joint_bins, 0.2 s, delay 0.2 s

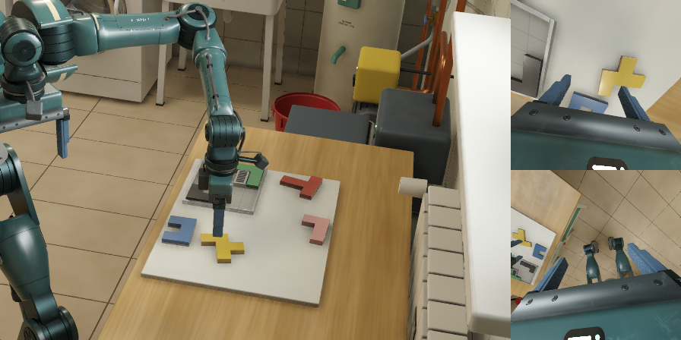R joints 115 12 -89 87 -66 97 -103, 416 13 337, 0 0 -100, 0 -100 0, 110. L joints 99 78 -120 103 87 -68 80, 393 429 58, 0 0 -100, 82 -57 0, 87. Torso joints 358. Base. Camera 1586 -460 1083, -66 54 -52, 60 80 8

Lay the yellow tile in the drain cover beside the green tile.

128 128 128 128 128 128 128 255 125 119 130 121 131 129 132 232 128 128 128 128
